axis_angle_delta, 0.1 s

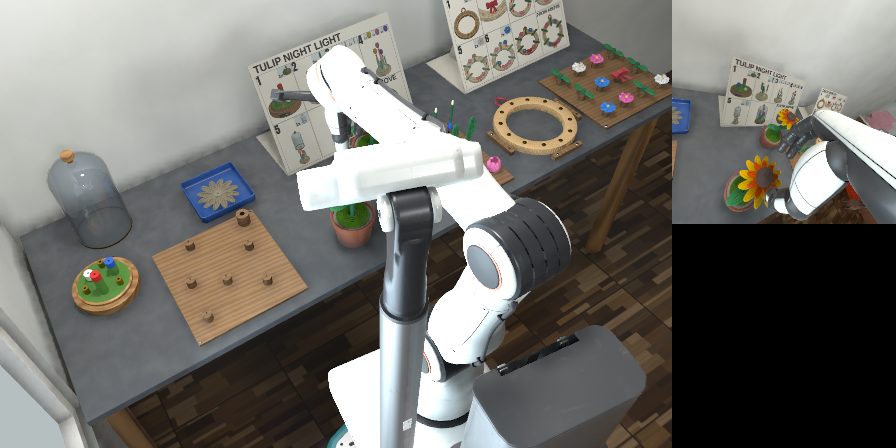R 502 -20 301, 0 -1 -100, 82 -57 1, 65, tips 21 24 176, 34 109 178, 9 110 178, -14 57 94, -30 55 85. Base. Camera -375 340 1153, 61 -22 -76, -40 -92 -5

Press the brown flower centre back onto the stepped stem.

position: -0.3 0.0 3.3; rotation: 0.05 0.98 0.22 0.3; gripper: 6.5; thumb: 0.0 0.0 0.0; index: 0.0 0.0 0.0; middle: 0.0 0.0 0.0; little: 0.0 0.0 0.0
base: 0.0 0.0 0.0
